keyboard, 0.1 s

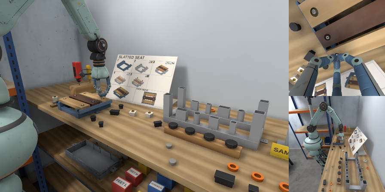R -231 272 898, 0 100 0, 6 0 100, 4, tips 0 -9 146, 8 5 147, -9 6 146. Base. Camera 354, 0 30 95, 100 2 0

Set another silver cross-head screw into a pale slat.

> d1 f2 x4
